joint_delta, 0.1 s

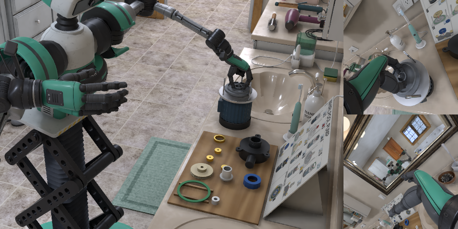R joints 20 51 40 117 -80 67 -111, 426 -334 585, 31 95 -4, 95 -31 6, 96, tips 15 -12 123, 21 106 124, 4 106 125, -13 107 122, -28 104 102. L joints 80 105 -91 109 58 -47 52, 402 567 174, 0 3 -100, -84 -53 -2, 27, tips 14 -27 124, 23 -68 125, 6 -71 125, -11 -43 56, -22 -42 51. Torso joints 284. Base. Camera 1015 -1106 1077, -41 75 -51, 87 50 4

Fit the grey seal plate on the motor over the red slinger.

L500500500500500500501507t500504500i500496500m500496500r500500500l501500500 B500500500
